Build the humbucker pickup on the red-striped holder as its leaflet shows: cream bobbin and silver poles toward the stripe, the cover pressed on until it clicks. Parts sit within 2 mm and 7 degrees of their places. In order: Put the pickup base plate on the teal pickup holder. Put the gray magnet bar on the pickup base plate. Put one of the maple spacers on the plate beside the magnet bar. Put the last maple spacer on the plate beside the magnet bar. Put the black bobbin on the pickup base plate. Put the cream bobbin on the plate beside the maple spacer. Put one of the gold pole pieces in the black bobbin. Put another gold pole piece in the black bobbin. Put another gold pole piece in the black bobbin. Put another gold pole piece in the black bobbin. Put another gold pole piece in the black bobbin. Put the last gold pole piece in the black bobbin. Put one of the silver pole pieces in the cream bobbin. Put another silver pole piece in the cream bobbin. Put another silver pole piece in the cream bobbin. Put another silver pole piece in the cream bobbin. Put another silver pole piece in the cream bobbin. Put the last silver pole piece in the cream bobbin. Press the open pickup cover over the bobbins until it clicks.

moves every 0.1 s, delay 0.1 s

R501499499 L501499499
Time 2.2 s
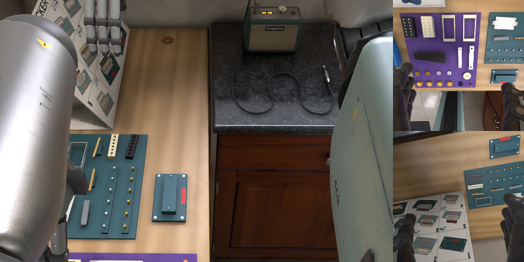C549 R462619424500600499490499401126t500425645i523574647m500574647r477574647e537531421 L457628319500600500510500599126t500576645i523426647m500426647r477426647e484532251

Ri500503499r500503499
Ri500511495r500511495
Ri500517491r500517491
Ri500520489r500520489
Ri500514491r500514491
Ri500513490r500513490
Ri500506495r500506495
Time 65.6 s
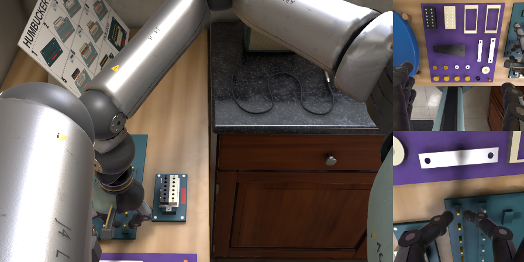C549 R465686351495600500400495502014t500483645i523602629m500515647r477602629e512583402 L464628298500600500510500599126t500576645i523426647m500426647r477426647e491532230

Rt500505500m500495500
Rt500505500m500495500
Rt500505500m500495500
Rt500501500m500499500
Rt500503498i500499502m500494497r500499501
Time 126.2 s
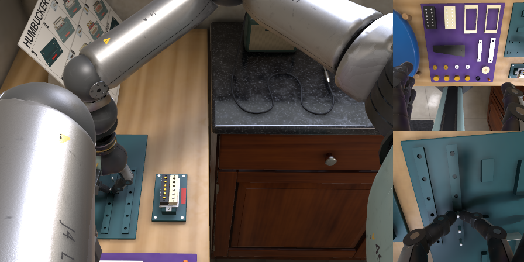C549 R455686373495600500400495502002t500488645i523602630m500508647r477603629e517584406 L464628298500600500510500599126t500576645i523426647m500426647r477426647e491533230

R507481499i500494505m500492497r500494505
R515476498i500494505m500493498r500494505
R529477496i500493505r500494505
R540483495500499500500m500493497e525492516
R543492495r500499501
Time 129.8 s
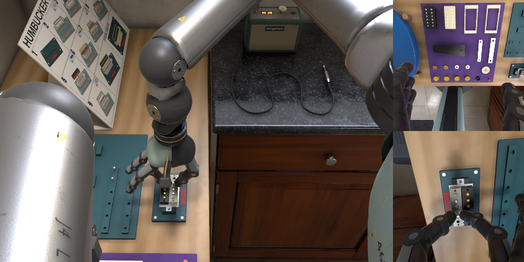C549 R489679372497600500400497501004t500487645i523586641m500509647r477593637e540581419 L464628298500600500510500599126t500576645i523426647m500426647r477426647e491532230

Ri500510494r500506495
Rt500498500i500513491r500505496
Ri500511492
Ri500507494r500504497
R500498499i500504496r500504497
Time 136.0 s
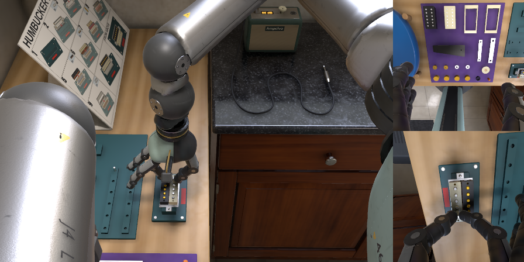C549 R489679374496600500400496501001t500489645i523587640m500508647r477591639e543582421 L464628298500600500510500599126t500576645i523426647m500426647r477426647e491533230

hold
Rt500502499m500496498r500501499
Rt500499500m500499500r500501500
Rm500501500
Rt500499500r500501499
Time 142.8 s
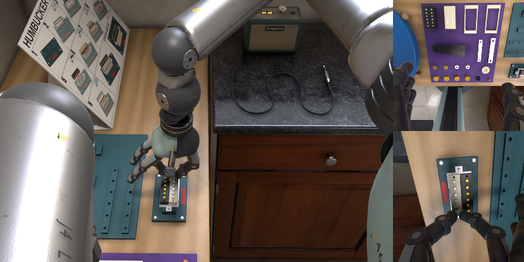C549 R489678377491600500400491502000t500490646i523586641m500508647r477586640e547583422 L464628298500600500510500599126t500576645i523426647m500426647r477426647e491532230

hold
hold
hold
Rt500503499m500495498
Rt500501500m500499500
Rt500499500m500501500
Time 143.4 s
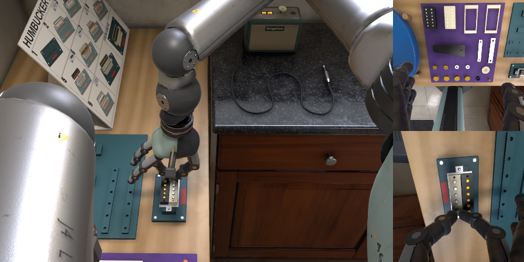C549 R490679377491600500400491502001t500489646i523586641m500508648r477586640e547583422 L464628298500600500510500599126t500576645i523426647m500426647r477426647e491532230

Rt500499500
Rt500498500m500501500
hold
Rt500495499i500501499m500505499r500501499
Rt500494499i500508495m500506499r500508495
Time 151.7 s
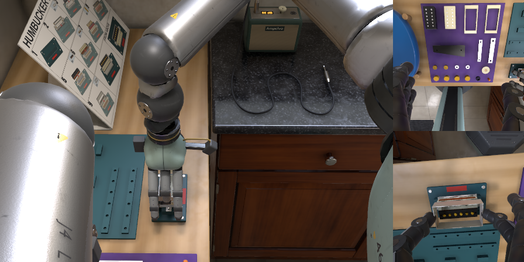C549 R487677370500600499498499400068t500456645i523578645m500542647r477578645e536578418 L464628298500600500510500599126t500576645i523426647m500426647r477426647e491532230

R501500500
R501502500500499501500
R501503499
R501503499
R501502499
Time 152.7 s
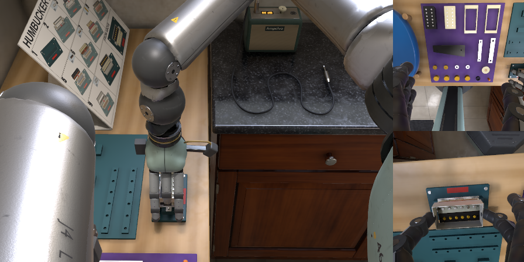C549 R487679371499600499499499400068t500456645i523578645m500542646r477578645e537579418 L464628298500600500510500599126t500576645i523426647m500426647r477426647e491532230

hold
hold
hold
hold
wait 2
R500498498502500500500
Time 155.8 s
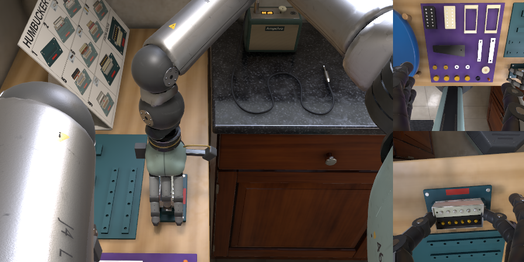C549 R487682371499600498499498400066t500457645i523580644m500541646r477579645e536581418 L464628298500600500510500599126t500576645i523426647m500426647r477426647e491532230

R501505499
R501506499
R501508499
R501510500
R501512500
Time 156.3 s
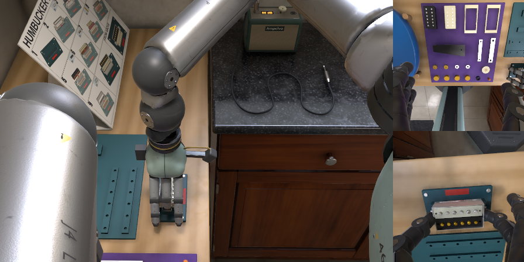C549 R487683371499600498499498400066t500458644i523578645m500542646r477578645e536581418 L464628298500600500510500599126t500576645i523426647m500426647r477426647e491532230

R501512500
hold
R502512500
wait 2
R501513500
R501514500
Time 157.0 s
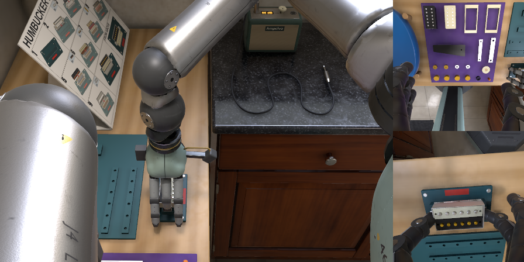C549 R487684371499600498499498400066t500458644i523578645m500542646r477578645e536581418 L464628298500600500510500599126t500576645i523426647m500426647r477426647e491533231

hold
hold
R501515500
R501516500
hold
hold
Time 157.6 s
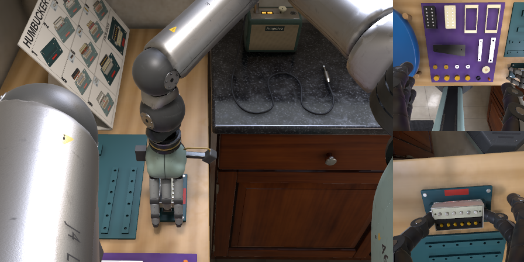C549 R487684370499600498499498400066t500457644i523578645m500541645r477578645e535582418 L464628298500600500510500599126t500576645i523426647m500426647r477426647e491533231

R501511501
R501506501
R501501500
R501496500t500524496m500464491
Rt500508500m500487499
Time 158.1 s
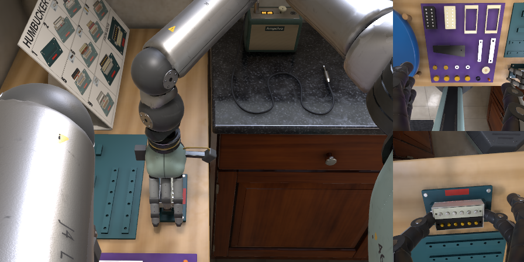C549 R487683371500600498499498400066t500458644i523578645m500542646r477578645e536582418 L463628298500600500510500599126t500576645i523426647m500426647r477426647e491533231

R501497499t500499500m500499500
Rt500499500m500500499
Rt500499500m500500499
Rt500499500m500500499
Rt500498500m500501500
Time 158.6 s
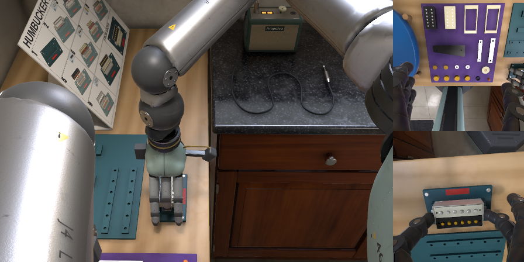C549 R487683371499600498499498400071t500455644i523578645m500544645r477578645e536581418 L464628298500600500510500599126t500576645i523426647m500426647r477426647e491532230

R501498499
R501497499
R501494499t500500499
R501489499t500498500i500507497m500501500r500507496
R501481499t500496501i500514492m500505501r500514492e502491500
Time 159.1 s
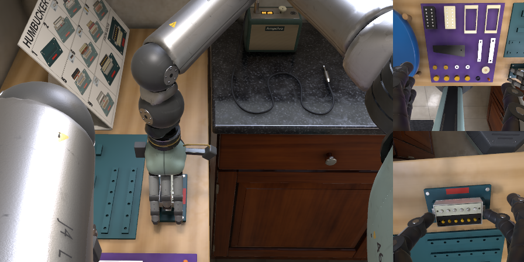C549 R487681371499600498499498400073t500454644i523578645m500545646r477578645e536581418 L464628298500600500510500599126t500576645i523426647m500426647r477426647e491532230

R502474499t500492501i500514492m500507501r500516491e503488500
R507467498t500489501i500513491m500509501r500516490e508487502
R513462498t500491500i500511492m500507500r500512491e513484503
R515463499i500509493e514484503
R514468499t500499500e512485502
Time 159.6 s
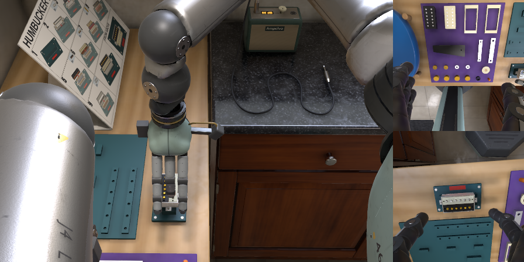C549 R491664371499600498499498400093t500443645i523596634m500554647r477598633e541574419 L464628298500600500510500599126t500576645i523426647m500426647r477426647e491533230

R511476499i500504497r500504496e508486500
R507483499i500503498e505489499
R504491499
Rr500502498
hold
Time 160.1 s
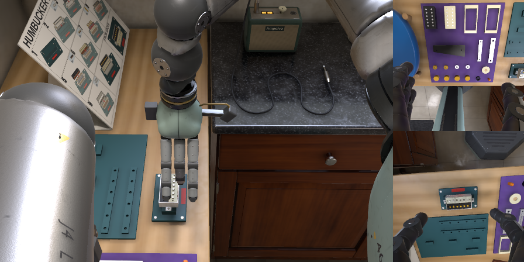C549 R495655371499600499499499400094t500443645i523603629m500555646r477599633e547568420 L464628298500600500510500599126t500576645i523426647m500426647r477426647e491533230

hold
Rr500502498
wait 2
Rr500503498
hold
Rr500504497
Rr500505496
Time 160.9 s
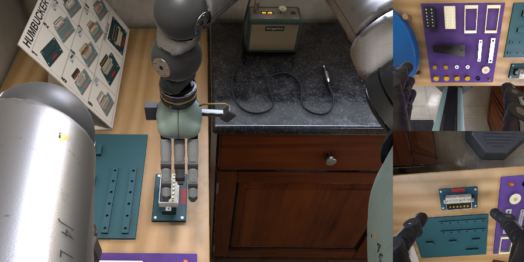C549 R495655371499600499499499400094t500443645i523602629m500555646r477598633e547568420 L464628298500600500510500599126t500576645i523426647m500426647r477426647e491533230

hold
hold
hold
hold
hold
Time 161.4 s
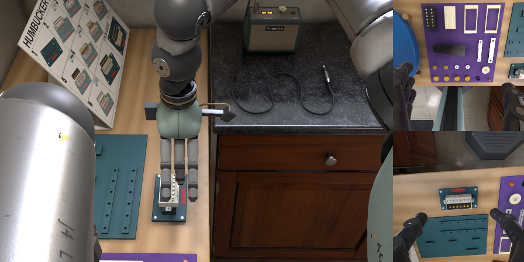C549 R495655371499600499499499400094t500443645i523602629m500555646r477602629e547568420 L464628298500600500510500599126t500576645i523426647m500426647r477426647e491533230

hold
hold
hold
hold
hold
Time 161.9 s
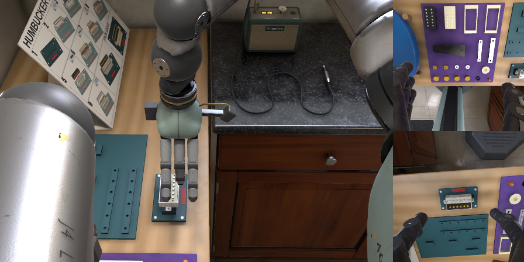C549 R495655371499600499499499400094t500443645i523602629m500555646r477602629e547568420 L464628298500600500510500599126t500576645i523426647m500426647r477426647e491533230

done
